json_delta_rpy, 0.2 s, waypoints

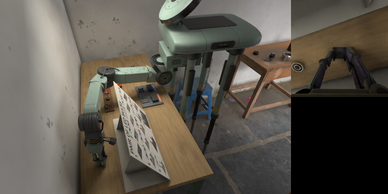R 613 457 906, 0 0 -100, 21 98 0, 38. Base. Camera 462 938 1657, -10 -75 -65, -99 16 -3

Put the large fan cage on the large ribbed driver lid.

{"arm": {"position": {"x": 2.0, "y": -7.0, "z": 10.0}, "rotation": {"roll": 0.0, "pitch": 0.0, "yaw": -1.0}, "grip": 0.27}, "base": {"forward": -0.2, "left": 0.0, "turn_left": 0.0}}
